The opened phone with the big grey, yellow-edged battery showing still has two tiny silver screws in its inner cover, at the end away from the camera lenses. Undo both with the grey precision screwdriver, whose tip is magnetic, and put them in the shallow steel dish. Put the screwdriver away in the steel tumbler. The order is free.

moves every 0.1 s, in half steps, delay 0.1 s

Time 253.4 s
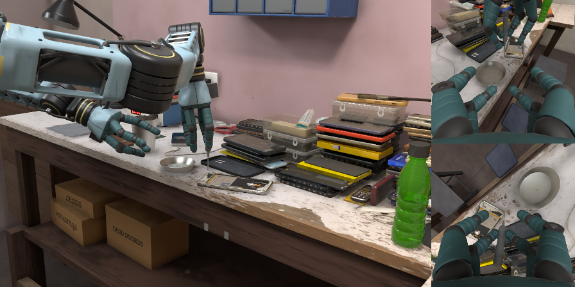C516 R492569498513599495480508598044t519470631i519530631m481510629r481486631e474524426 L461573507589542484483500402086t519552631i519449631m481482631r481518631e341538543

R500502494500502500500
hold
R499502497
R499504497
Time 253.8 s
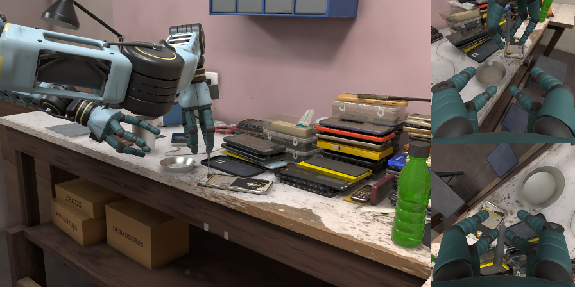C516 R492570497513599495480508598044t519470631i519530631m481510629r481486631e475524425 L461573507589542484483500402086t519552631i519449631m481482631r481518631e341538543

R499506497
hold
hold
hold
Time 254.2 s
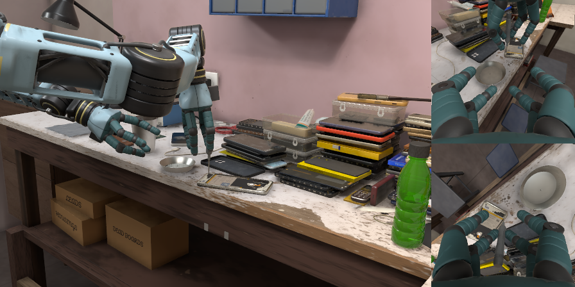C516 R492570497513599495481508598044t519470631i519530631m481510629r481486631e475525424 L461573507589542484483500402086t519552631i519449631m481482631r481518631e341538543

R498506499
R498506499500498500500
R499508497500492500500
R499506496500482500500
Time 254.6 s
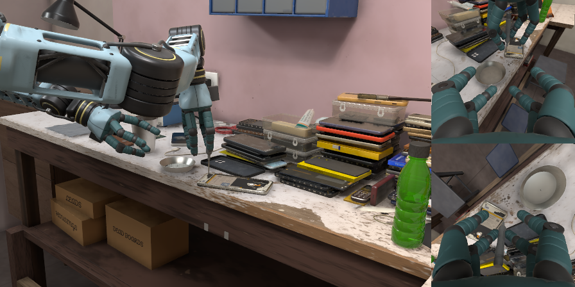C516 R492571497513599495481508598044t519470631i519530631m481509629r481486631e474525425 L461573507589542484483500402086t519552631i519449631m481482631r481518631e341538543

R501506492500466500500
R502506490500452500500
R502506488499440502500
R502506488499438502500
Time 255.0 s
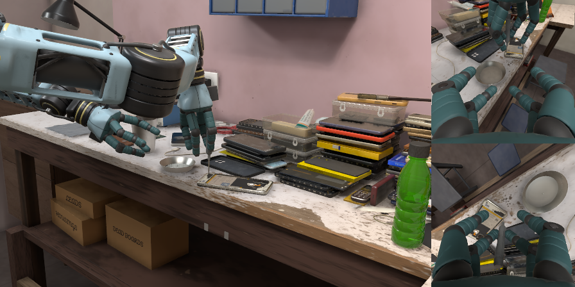C516 R493571497514599496471508595044t519470631i519530631m481509629r481486631e475525423 L461573507589542484483500402086t519552631i519449631m481482631r481518631e341538543

R502506490499450502500
R501506492499466502500
R499504496
hold
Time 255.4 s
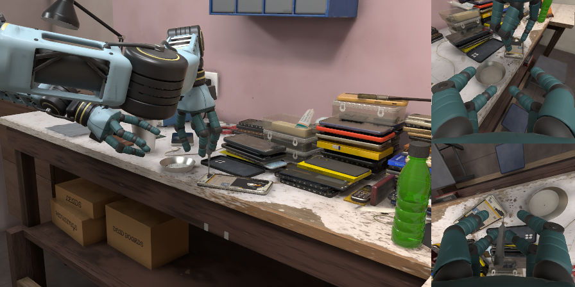C516 R493571495515599501444508582044t519470631i519530631m481509629r481486631e477525419 L461573507589542484482500402086t519552631i519449631m481482631r481518631e341538543

hold
hold
R499498497
R499494497
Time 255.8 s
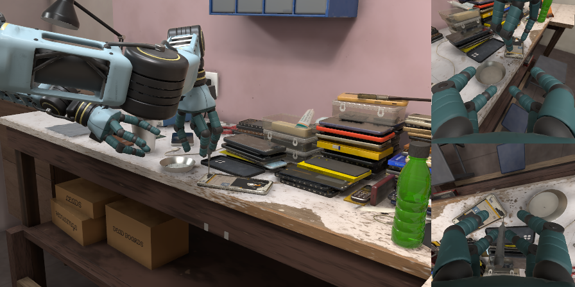C516 R493571495514599501440508579044t519470631i519530631m481509629r481486631e477524419 L461573507589542484483500402086t519552631i519449631m481482631r481518631e341538543

R499492497500500500500
hold
hold
R498500499
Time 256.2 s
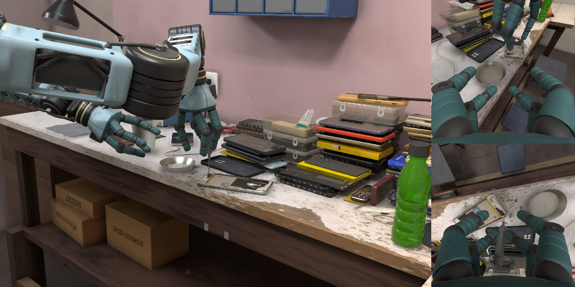C516 R493570495514599501440508579044t519470631i519530631m481510629r481486631e477524419 L461573507589542484483500402086t519552631i519449631m481482631r481518631e341538543

R498504499
R498508499
hold
hold
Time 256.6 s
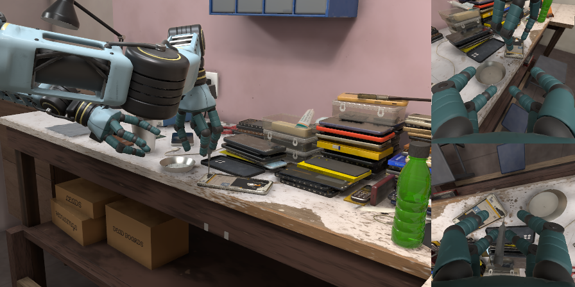C516 R493570495514599501440508579044t519470631i519530631m481510629r481486631e477524419 L461573507589542484483500402086t519552631i519449631m481482631r481518631e341538543

hold
R499498497
R499494497
hold
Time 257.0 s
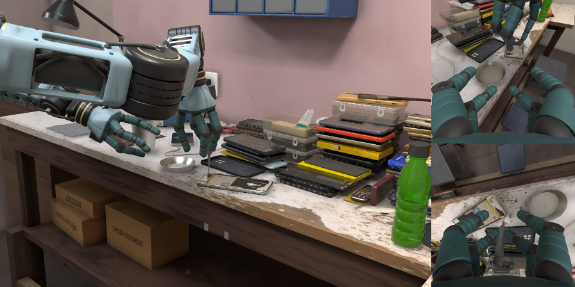C516 R493570495514599501440508579044t519470631i519530631m481510629r481486631e477524418 L461573507589542484483500402086t519552631i519449631m481482631r481518631e341538543

R498494499
R498496499
R498498499
R498504499
R498506499
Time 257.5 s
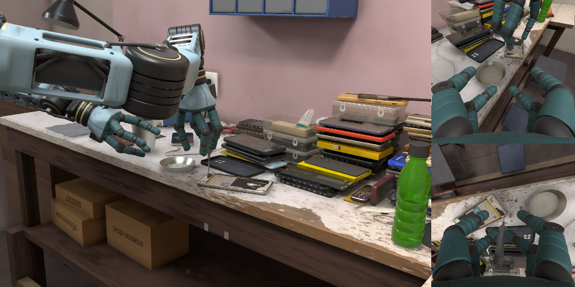C516 R493570495514599501440508579044t519470631i519530631m481510629r481486631e477524418 L461573507589542484483500402086t519552631i519449631m481482631r481518631e341538543

R498506499
hold
hold
R499504497
R501506498500498500500
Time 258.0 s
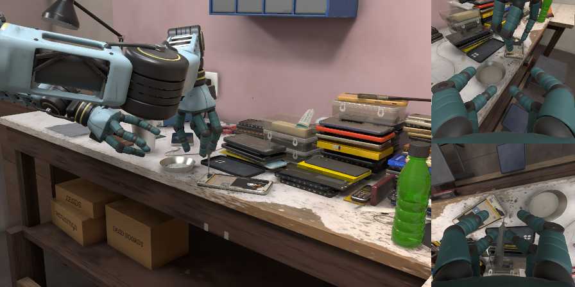C516 R493571495514599501440508579044t519470631i519530631m481510629r481486631e477524418 L461573507589542484483500402086t519552631i519449631m481482631r481518631e341538543

R501506496500490500500
R502506494500478500500
R503506492499458502500
R506506489499440502500
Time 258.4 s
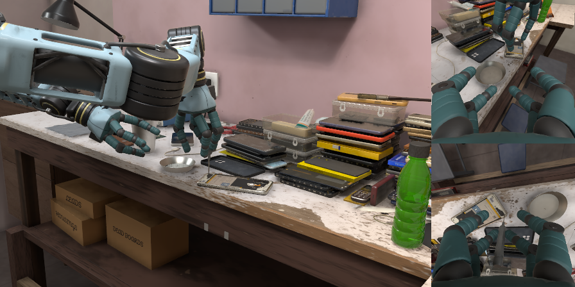C516 R493571495515599503435508575044t519470631i519530631m481509629r481486631e477525418 L461573507589542484483500402086t519552631i519449631m481482631r481518631e341538543

R509504488497426501500
R510504489498420499500
R512504491500418500500
R512506491500416500500
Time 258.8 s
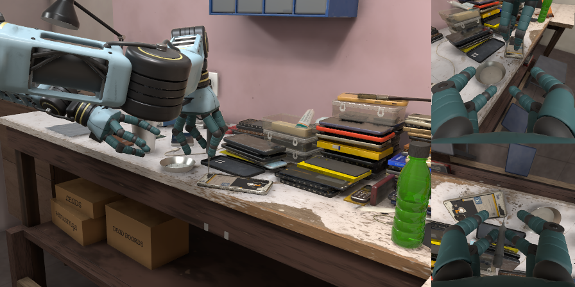C516 R495571493513599507412508546044t519470631i519530631m481509629r481486631e478524414 L461573507589542484482500402086t519552631i519449631m481482631r481518631e341538543

R513506494500416500500
R513506494498420499500
R510504497498440499500
R506504496498462499500
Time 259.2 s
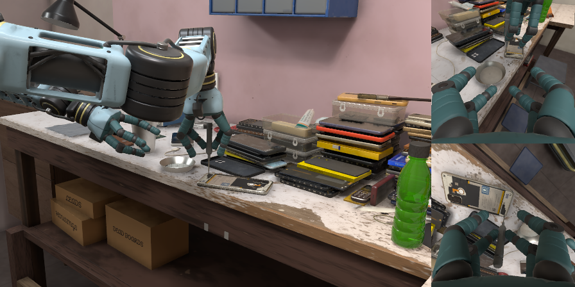C516 R496571493509599512400508504044t519470631i519530631m481509629r481486631e479524411 L461573507589542484483500402086t519552631i519449631m481482631r481518631e341538543

hold
hold
hold
hold
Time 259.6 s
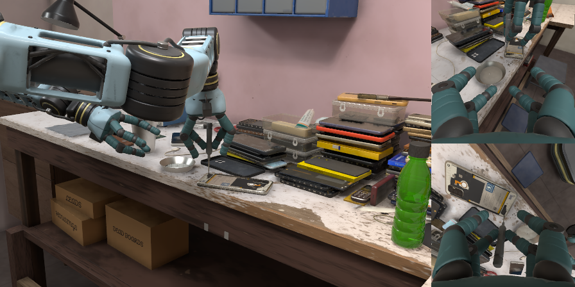C516 R497571493507599513401508493044t519470631i519530631m481509629r481486631e479523410 L461573507589542484483500402086t519552631i519449631m481482631r481518631e341538543

R503506499499486502500
R506504500499470502500
R510504502500446500500
R512504502500428500500
R514504503498414499500
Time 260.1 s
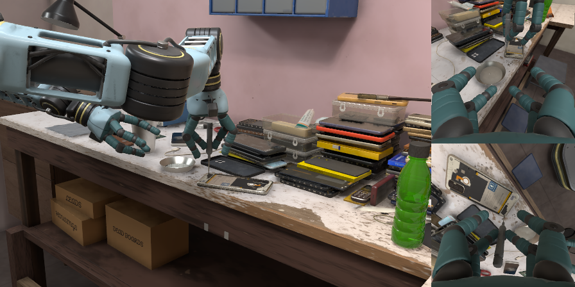C516 R498571493505599514402508480044t519470631i519530631m481509629r481486631e479523410 L461573507589542484483500402086t519552631i519449631m481482631r481518631e341538543

R514504503498408499500
R513504505499406497500
R512506507501406498500
R510506508501408498500
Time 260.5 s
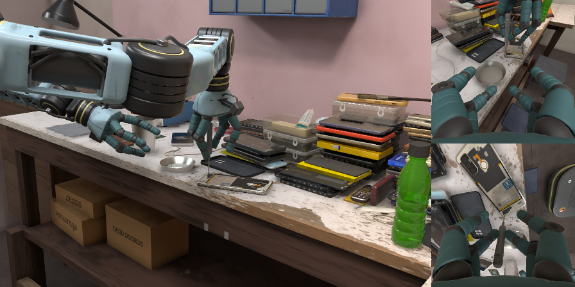C516 R500571493499599515418508444044t519470631i519530631m481509629r481486631e479522412 L461573507589542484483500402086t519552631i519449631m481482631r481518631e341538543

R509506510500410500500
R507504511498412499500
R506504513498414499500
R504504512499418497500
